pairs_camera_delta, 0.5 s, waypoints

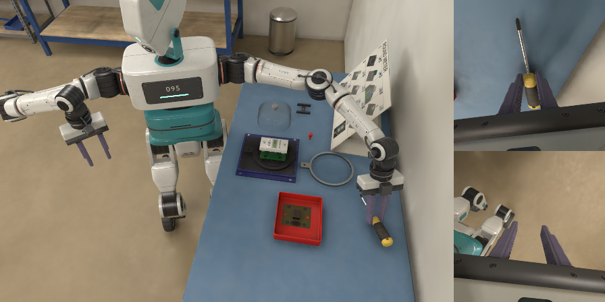R -429 24 1183, 5 67 74, -87 39 -29, 50. L 485 221 1152, 10 88 47, 99 -14 7, 26. Base. Camera 1057, -5 -66 -75

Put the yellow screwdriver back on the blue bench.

R: position x=+0 y=+0 z=+0 | L: position x=+1 y=+6 z=+6 rotation rx=-0.1 ry=+0.2 rz=-0.1 grip=+24 | base forward=+0 left=+0 turn_left=+0.0
